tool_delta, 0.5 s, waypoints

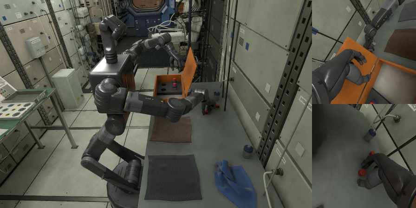R 298 778 1053, 0 100 0, 72 0 69, 46, tips 15 16 124, 24 77 126, 6 77 125, -10 40 66, -21 39 60. L 105 515 1207, 0 100 1, -77 -1 64, 41, tips 15 -19 124, 24 -75 125, 6 -75 125, -10 -40 66, -22 -39 59. Base. Camera 797, -4 55 84, 100 7 0

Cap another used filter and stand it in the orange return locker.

R500500500500500500482t500508500i500490499m500490500r500500499l501500500 L500500500500500500501t500501500i500500500r500500500l501500500 B500500500
